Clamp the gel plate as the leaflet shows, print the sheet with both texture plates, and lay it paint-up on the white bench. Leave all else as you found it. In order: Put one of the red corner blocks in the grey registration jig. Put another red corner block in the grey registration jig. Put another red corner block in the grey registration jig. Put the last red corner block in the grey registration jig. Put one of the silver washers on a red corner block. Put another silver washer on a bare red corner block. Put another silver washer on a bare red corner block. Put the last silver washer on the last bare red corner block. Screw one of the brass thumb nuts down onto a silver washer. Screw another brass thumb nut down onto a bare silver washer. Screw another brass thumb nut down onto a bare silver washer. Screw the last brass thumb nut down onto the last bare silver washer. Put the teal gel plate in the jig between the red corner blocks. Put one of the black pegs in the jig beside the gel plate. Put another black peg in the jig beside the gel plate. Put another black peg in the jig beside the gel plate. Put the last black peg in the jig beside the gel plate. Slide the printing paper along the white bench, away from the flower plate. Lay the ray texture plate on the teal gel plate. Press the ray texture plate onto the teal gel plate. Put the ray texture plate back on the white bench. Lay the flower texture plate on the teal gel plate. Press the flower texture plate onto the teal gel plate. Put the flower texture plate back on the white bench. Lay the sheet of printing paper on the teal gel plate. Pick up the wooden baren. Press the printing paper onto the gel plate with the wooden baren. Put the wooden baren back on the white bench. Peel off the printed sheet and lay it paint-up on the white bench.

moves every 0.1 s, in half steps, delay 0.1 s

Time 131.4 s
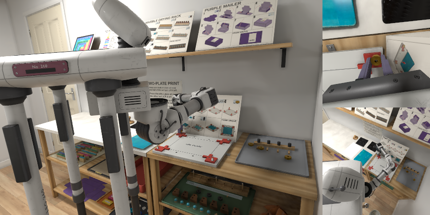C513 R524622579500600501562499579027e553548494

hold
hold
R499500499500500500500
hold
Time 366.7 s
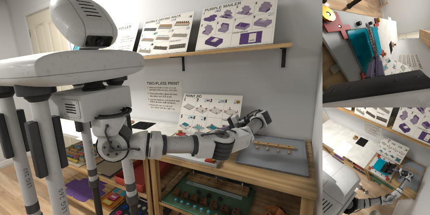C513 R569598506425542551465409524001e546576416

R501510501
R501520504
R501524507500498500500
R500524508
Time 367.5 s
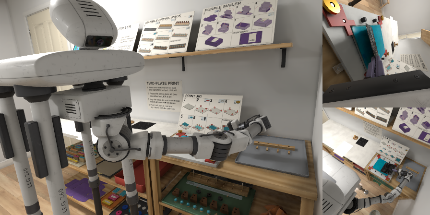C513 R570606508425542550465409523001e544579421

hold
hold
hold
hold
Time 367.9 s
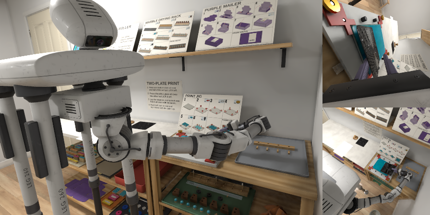C513 R570606508425542550465409523040e544579421

hold
R500502500499500499500
R500516500493500490500
R501530499488500481500
R501536499485500476500
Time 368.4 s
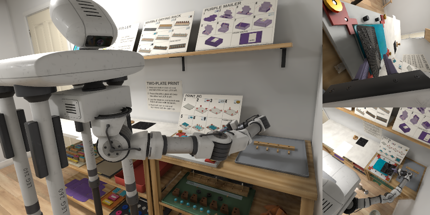C513 R570609508428550548459413528040e545578419

R503538497482500473500
R503534497481500471500
R503530500478500468500
R501530499477500467500
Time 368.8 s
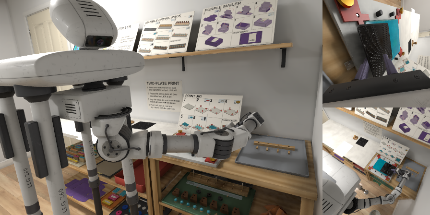C513 R570617508441570540442429539040e546574416

R504528496478500468500
R512518492486500480500
R517504489496500493517
R519498488499500499500
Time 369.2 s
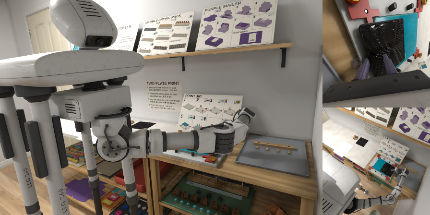C513 R573620506452582532432443546040e546570415

R516492488497500494500
R506474494485500478500
R491460503474500461500
R458472526470500454500
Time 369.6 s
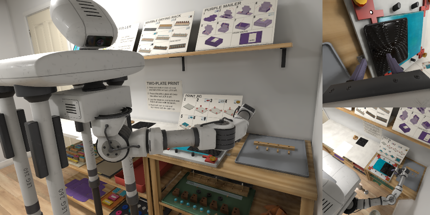C513 R574616505465591523424458551057e547561414

R431496547471500456500
R418508556471500458500
R422508552473500460500
R451504533484500474500
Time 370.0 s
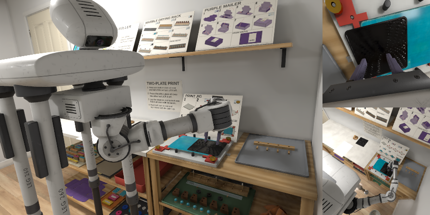C513 R556616517499600501417499556057e544548425

hold
R500500500
R500500500
hold
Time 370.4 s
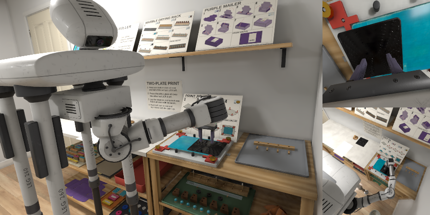C513 R556616517500600500417500556057e543547428

hold
hold
R499522501
R499544501499498501500
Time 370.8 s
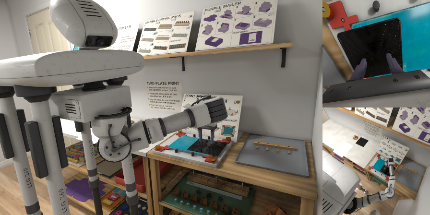C513 R556619517500600500417500556057e543548428

R499542501
R500526500
R500516500
R500514500500500500500
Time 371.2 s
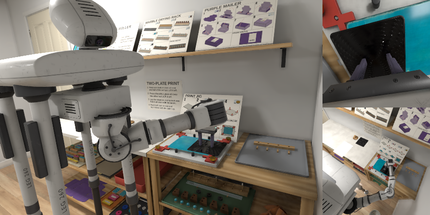C513 R556622517500600500417500555057e543550429

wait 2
R500516500
hold
R500502500
R497488494
R484486474
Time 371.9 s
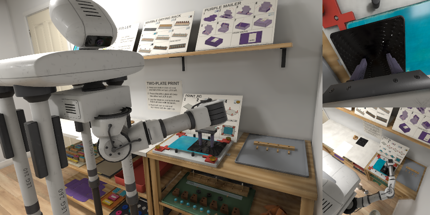C513 R555621516500600500417500555057e543550428

R470492454
R477512464
R490528487
R499524499
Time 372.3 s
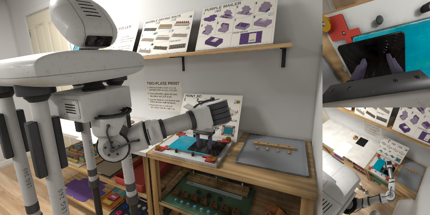C513 R551623510500600500417500555057e545548421

R500514500
R500502500
R497488497
R484484474
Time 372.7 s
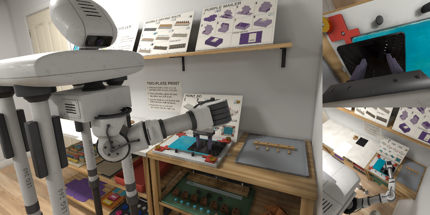C513 R551622510500600500417500555057e545548421

R471492456
R477514464
R490528487
R500522500
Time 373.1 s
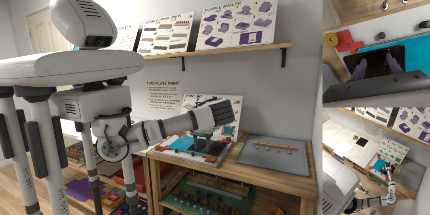C513 R547623504500600500417500555057e545546415

R501514501
R501500501
R496486504
R476484518
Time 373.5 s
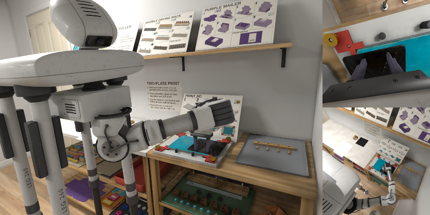C513 R546622504500600500417500555057e545546415

R455492532
R465514525
R487530510
R497524500
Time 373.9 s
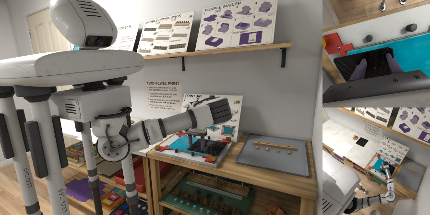C513 R540623508500600500417500555057e545546420

R499514499
R499500499
R503486503
R518484524
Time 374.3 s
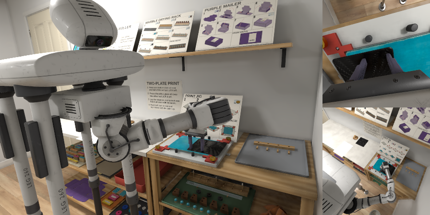C513 R540622509500600500417500555057e544546420

R529494544
R523516536
R510530513
R503522500
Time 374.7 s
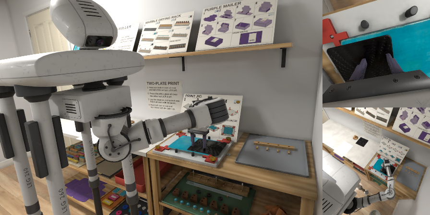C513 R544623515500600500417500555057e544548426

hold
hold
R500500497
R503488503
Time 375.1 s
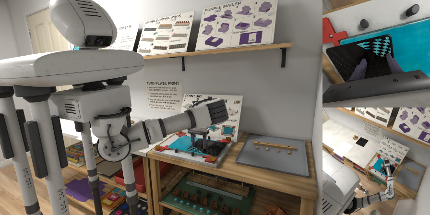C513 R545622515500600500417500555057e544548426

R518486524
R529494544
R522514534
R510528513
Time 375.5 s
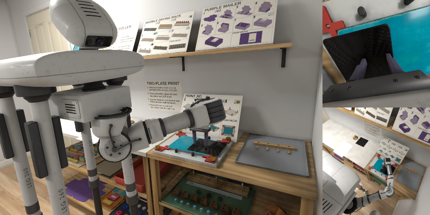C513 R549622522499600499417500555057e542550432

R503522500
R503516500
R501502499
R506488503
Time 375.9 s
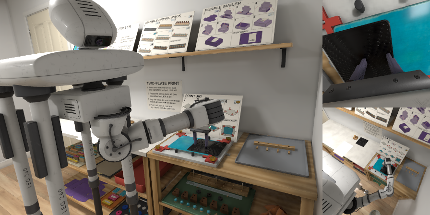C513 R549622522500600500417500555057e542550433

R519486523
R529494544
R520516536
R508530514
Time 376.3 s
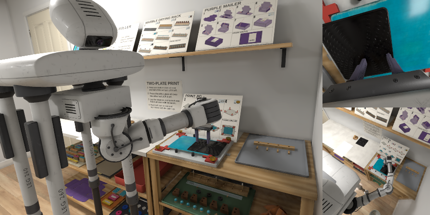C513 R553622528499600499417500555057e540552439

R503522500
R503516500
R503502500
R506490503
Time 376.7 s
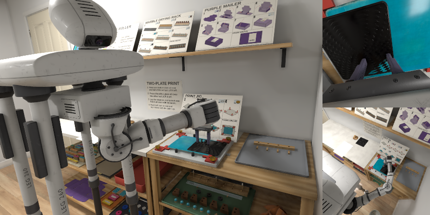C513 R553622528500600500417500555057e540552440

R519488526
R529494544
R522514534
R508528512
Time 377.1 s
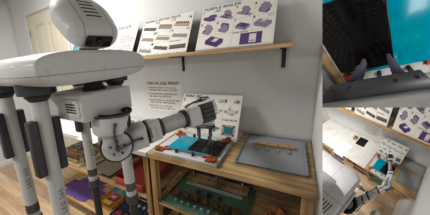C513 R558622535499600500417500555057e537554447

R501522501
R501518499
R501504499
R506490497
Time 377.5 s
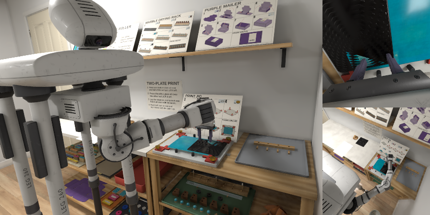C513 R558622535500600500417500555057e537554447

R527488482
R545494468
R535514475
R513528490
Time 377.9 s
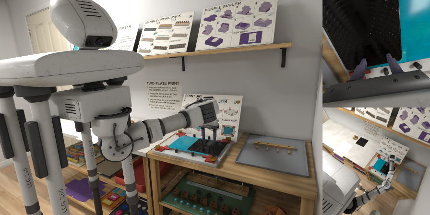C513 R565622530500600500417500555057e539554444

R500522500
R500518500
R500504500
R496490496
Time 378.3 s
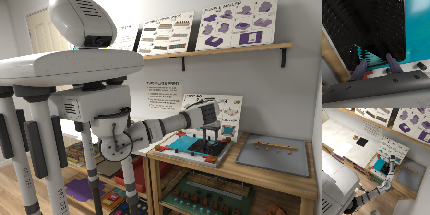C513 R565622530500600500417500555057e539555444

R482488476
R468492455
R477512464
R492528486
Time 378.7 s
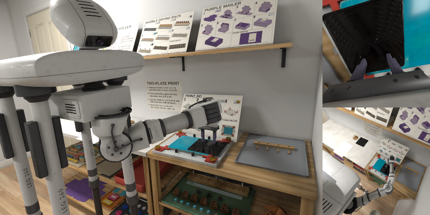C513 R560622524500600500417500555057e542552436

R499524499
hold
hold
R510494487505500511460
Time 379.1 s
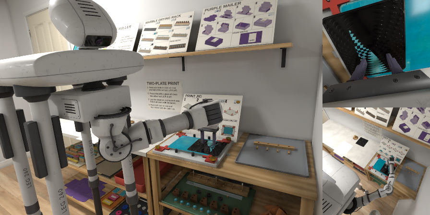C513 R560622524500600500417500555056e542552436

R522474474514500523460
R536472457522500534460
R542482449529500544500
R547492444533500549500
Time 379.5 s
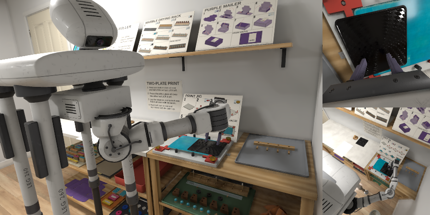C513 R567618516477596515420473553044e545558424

R548496443533500549469
R547494442531500547500
R544492444529500544500
R528496465519500529500
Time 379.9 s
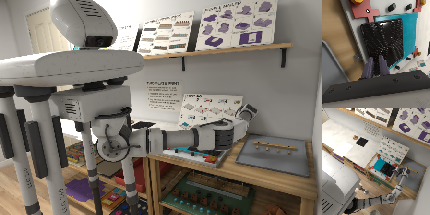C513 R577616504447577535436436542013e546570417

hold
R499500501
hold
hold
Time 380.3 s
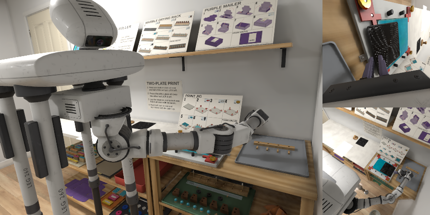C513 R578616502443573538439432540013e546571417

hold
R500500500
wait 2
R496512504
R491522508500502500500
R488526511
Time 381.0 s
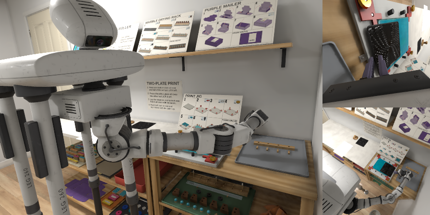C513 R577618503443573538439432540013e546573417

R488520508
R490516507
R491512505
R491508505
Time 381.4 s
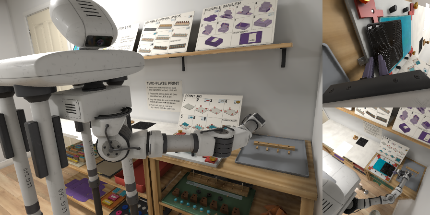C513 R575622505443573538439432541013e546575417

R493500504501500501500
R493486504507500510500
R496468504512500519500
R497456503514500523500
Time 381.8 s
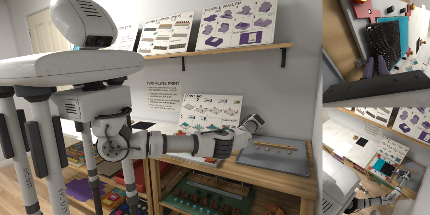C513 R574619505439567541444426537013e545576417

R493452504514500520500
R490450507508500512500
R488448508503500506500
R483448511
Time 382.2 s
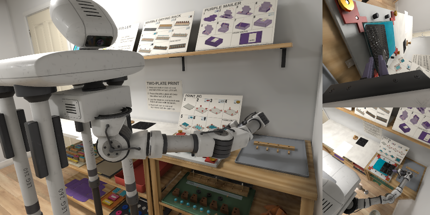C513 R571607507432558545452419533013e546574418

R481450512499500499500
R478450515495500491500
R473448521490500484500
R467448523486500480500
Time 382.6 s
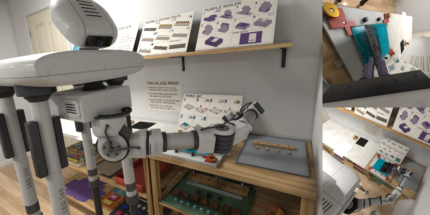C513 R566596511437566542445425537013e546568416

R464452523484500477500
R463458525484500474500
R460462527482500473487
R455472532482500473500
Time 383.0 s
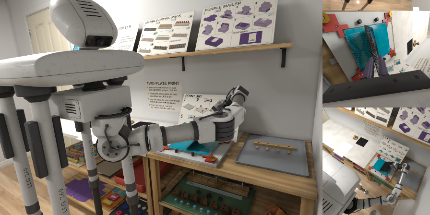C513 R557587516452581533433442545013e546555416

R455486532484500474500
R471496519490500484500
hold
R500502500500500500500
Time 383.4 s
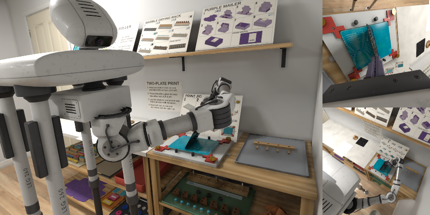C513 R552586520460587527428451549001e545548419

hold
hold
R500474500
R501448499
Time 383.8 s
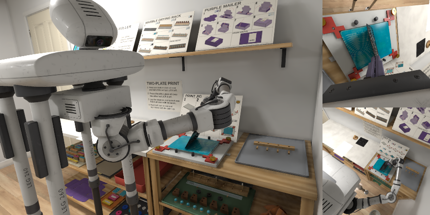C513 R553583519460587527427451549001e545548420

R504434499
R504440499
R503464500
hold
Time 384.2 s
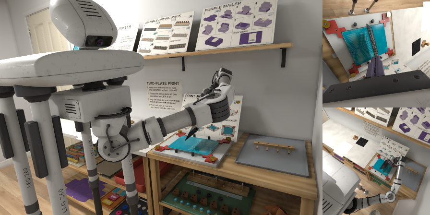C513 R553573519460587527427451549001e543542421

hold
R500500500
B499500500
B496500501
B489501503
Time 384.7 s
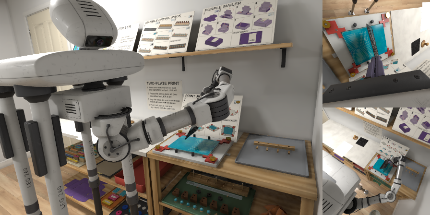C513 R553573520460587527427451549001e543542422

B481503506
B472504508
R499500501 B465504510
B458505512
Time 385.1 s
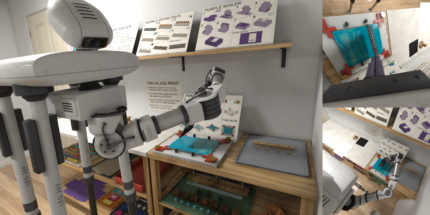C513 R543573530459587527426451547001e535542432

R499498499499500499500 B452506514
R499500501 B446507515
B441507517
B437507518
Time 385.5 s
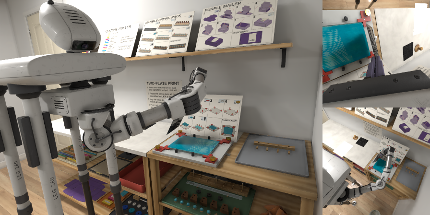C513 R521573551458588524424452544001e518542453

B434508519
B431508520
B429508521
B428508521
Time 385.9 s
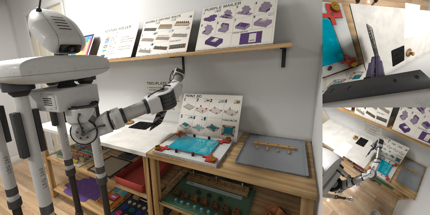C513 R492573577457588522422452539001e495542479

B428508520
B430508520
B432508520
B434508519
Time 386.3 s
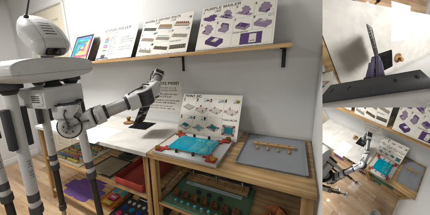C513 R461573602456588519419452534001e470542504

B438508518
B443507517
B448506515
B454506513
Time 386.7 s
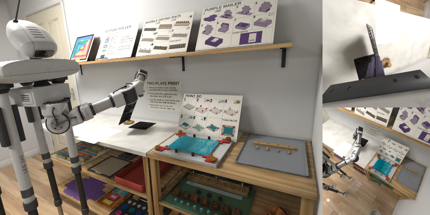C513 R431573623455588516418452530001e447542524

B460505511
B467504510
B475503508
B483502505
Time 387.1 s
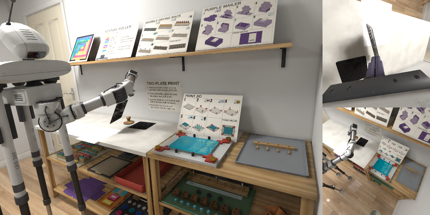C513 R417573632455588515417452528001e434542535

B491501502
hold
hold
hold
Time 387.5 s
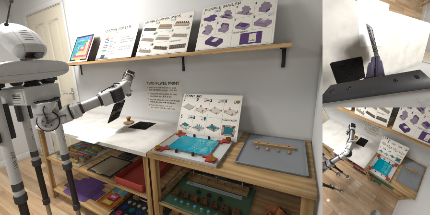C513 R415573633454588515417452528001e432542536

hold
hold
R548504498500530500500
R596510497503560500500
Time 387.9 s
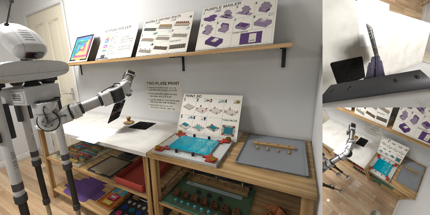C513 R421573633457588522422452539001e433542534

R619512494503572500500
R618512496503570500500
R618510496503570500500
R620510493503572500500
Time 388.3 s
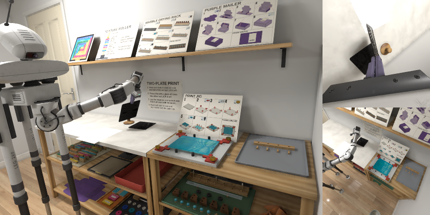C513 R447576632474587542452450572001e437541523

R622512491503572500500
R620512493503572500500
R619512491503572500500
R620512490503572500500
